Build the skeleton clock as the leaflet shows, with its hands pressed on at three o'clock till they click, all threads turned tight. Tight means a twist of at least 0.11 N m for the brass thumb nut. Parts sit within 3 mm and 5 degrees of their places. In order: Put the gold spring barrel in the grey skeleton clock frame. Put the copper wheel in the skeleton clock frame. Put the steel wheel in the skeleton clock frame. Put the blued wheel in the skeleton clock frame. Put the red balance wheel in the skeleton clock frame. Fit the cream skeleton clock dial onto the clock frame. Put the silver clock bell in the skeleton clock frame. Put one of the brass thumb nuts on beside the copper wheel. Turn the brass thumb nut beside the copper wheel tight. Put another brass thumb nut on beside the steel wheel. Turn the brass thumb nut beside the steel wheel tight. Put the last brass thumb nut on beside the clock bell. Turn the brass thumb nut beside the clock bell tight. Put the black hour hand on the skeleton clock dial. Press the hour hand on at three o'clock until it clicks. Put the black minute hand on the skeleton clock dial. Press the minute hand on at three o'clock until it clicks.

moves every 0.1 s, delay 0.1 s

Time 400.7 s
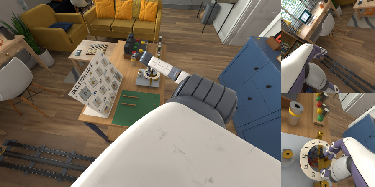C555 R522655408500600500560500580028t515526625i523570626m507568626r490541566l479539560e569605331 L381562276500600500578500438096t515512623i521394624m504394625r487393622l472396602e376544186 E448555

R504505511t501504499i500496499m500497499r500500498l500500499e497496505
R502508504t500503500m500498500r499500500l501500500
R500508500t500503500i500499500m500499500r500500499l500500499
R500506500t500498500i500501500r500500501l500500501
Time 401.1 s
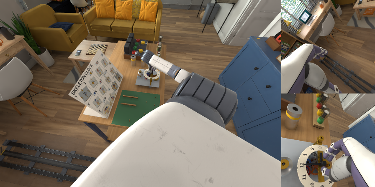C555 R524657413500600500560500580020t515530624i523565625m507564625r490540565l479539559e567604333 L381563276500600500578500438096t515512623i521394624m504394625r487393622l472396602e376544186 E448555

Rt500503499i500499500m500498499r500500499l500500499
Rt500499500m499500500r500500501l500500501
hold
Rt500499501m500501501
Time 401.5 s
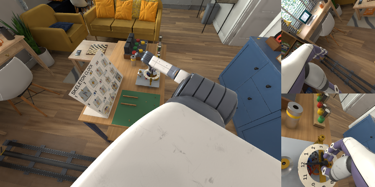C555 R524658413500600500560500580019t515530624i523564625m506564625r490540566l478539559e567605333 L381563276500600500578500438096t515512623i521394624m504394625r487393622l472396602e376544186 E448555

hold
Rt500504500i500497500m500495500
Rt500506500
Ri500497501m500495500
Rt500505500i500497500m500495500
Rt500499500i500495500m500495500
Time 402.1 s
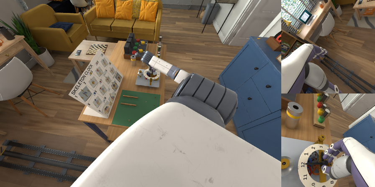C555 R524658413500600500560500580012t515534625i524561625m506560625r490540566l478539560e567605333 L381563276500600500578500438096t515512623i521394624m504394625r487393622l472396602e376544186 E448555

Rt500499500i500495500m500495500
Ri500495500m500500499
Rt500506499i500499499m500498499r500500499l501500499
Rt501507498m500498499r500500497l501500497
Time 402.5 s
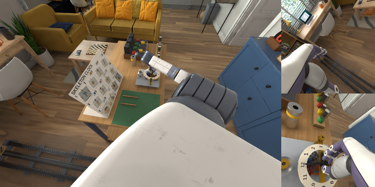C555 R524658413500600500560500580009t515533625i524557626m506556626r490540566l478539560e567605333 L381563276500600500578500438096t515512623i521394624m504394625r487393622l472396602e376544186 E448555

Rt501507498i499499499
Rr500500497l500500497
R500499500t500505499i499497499m500497499r500501498l500501498
R500498500r500501498
